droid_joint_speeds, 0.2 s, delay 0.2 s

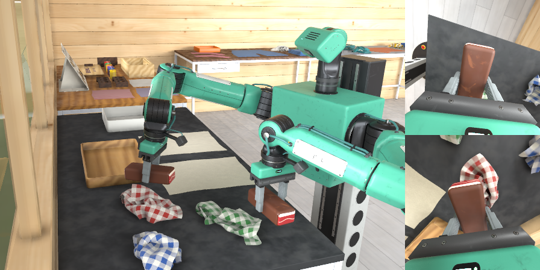R joints 108 30 -103 90 -82 89 -71, 649 -156 110, 8 -11 -99, 78 62 0, 57. L joints 92 48 -77 121 99 -101 -26, 473 190 115, 0 0 -100, 98 -18 0, 57. Torso joints 494. Base. Camera 1192 880 649, -55 -77 -33, -82 57 2

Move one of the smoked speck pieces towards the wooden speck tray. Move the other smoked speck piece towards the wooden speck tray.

[0.08, 0.14, -0.02, 0.34, 0.09, 0.09, 0.87, 0.53, 0.00, -0.15, -0.02, -0.24, -0.04, -0.02, 0.10, 0.53, 0.000, 0.000, 0.000, 0.00]
